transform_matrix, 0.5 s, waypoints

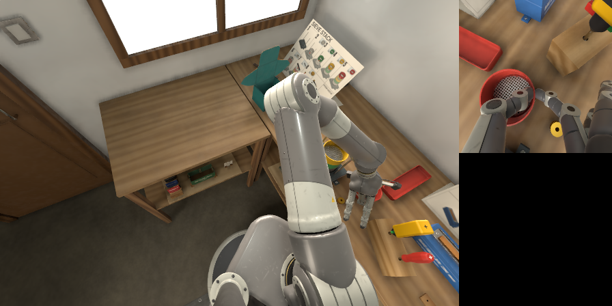R 487 -178 46, -6 -50 -87, -99 13 0, 0, tips 0 -14 175, 30 121 160, 0 6 177, -30 119 162. Base. Camera -4 190 876, 41 24 -88, 51 -86 0
matrix: -0.109 -0.992 -0.064 0.487 -0.859 0.126 -0.497 -0.178 0.501 0.001 -0.865 0.046; gripper: 0.000; thumb: 0.000 -0.014 0.175; index: 0.030 0.121 0.160; middle: 0.000 0.006 0.177; ring: -0.030 0.119 0.162
base: 0.000 0.000 0.000

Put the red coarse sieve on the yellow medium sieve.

matrix: -0.110 -0.992 -0.061 0.487 -0.857 0.125 -0.499 -0.178 0.503 -0.003 -0.864 0.075; thumb: 0.000 0.010 0.163; index: 0.030 0.106 0.171; middle: 0.000 -0.028 0.155; ring: -0.030 0.109 0.170
